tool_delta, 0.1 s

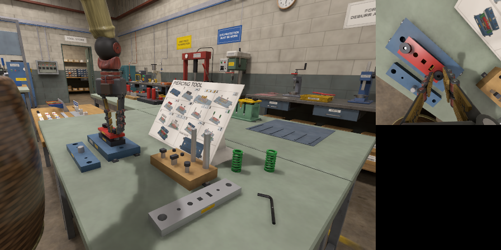R -269 201 683, 1 100 0, 100 -1 -9, 26. Base. Camera 1178, 1 26 96, 100 -2 0

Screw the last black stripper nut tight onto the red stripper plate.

R501500499500501500515
